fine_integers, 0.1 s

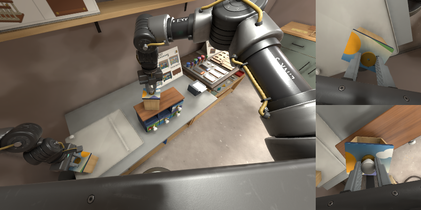R 538 -2 368, 1 0 -100, 18 -98 0, 26. L 258 415 158, 0 0 -100, -100 2 0, 31. Base. Camera 123 -5 796, 59 -5 -81, -8 -100 0
53789,-196,36818,31257,2899,97,2622,25821,41455,15762,-21995,22380,33,3093,0,0,0

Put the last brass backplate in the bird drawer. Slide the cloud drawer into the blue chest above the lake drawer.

53811,-174,36853,31289,2971,24,28,26085,41456,15743,-21998,22383,38,0,1,-2,-1
